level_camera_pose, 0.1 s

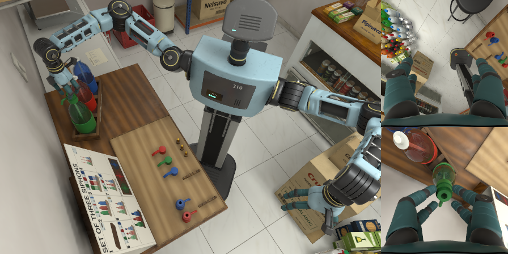R -462 851 702, 1 100 -1, 87 -1 -49, 27, tips 18 -22 131, 19 22 131, -19 22 132, -19 -22 131. L 390 721 191, 0 100 0, -94 0 35, 112, tips 19 66 131, 19 -66 131, -19 -66 131, -19 66 131. Base. Camera 1165, 5 84 54, 100 -7 0
R385713426501600499587499451027t500500500i500500500m500500500r500500500 L598680298500600500406500535112t500500500i500500500m500500500r500500500 B500500500

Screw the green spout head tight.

R384713426500600500599500516028 L597680298
